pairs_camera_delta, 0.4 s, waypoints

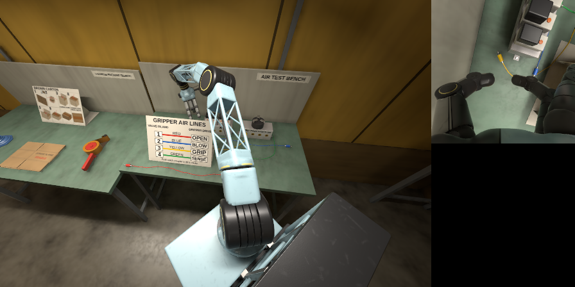R -151 -261 1191, 29 62 73, 11 74 -67, 32, tips 0 -29 158, 30 125 157, 0 27 160, -30 123 158. Base. Camera 1708, 0 -66 -75

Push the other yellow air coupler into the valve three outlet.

position x=-16 y=+1 z=+13 rotation rx=+0.2 ry=+0.0 rz=-0.1 grip=+1 thumb thumb_x=+0 thumb_y=+0 thumb_z=+0 middle middle_x=+0 middle_y=+0 middle_z=+0 ring ring_x=+0 ring_y=+1 ring_z=-1 | base forward=+0 left=+0 turn_left=+0.0
